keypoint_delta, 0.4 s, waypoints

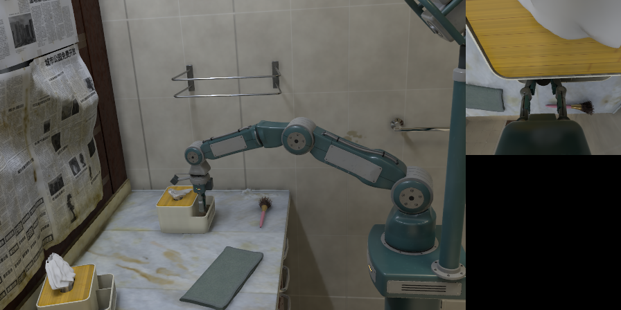R -163 791 1586, 0 100 0, 15 0 99, 23. Base. Camera 873, -3 36 93, 100 7 0

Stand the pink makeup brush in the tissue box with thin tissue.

R500500500497500481503500519 B500500500
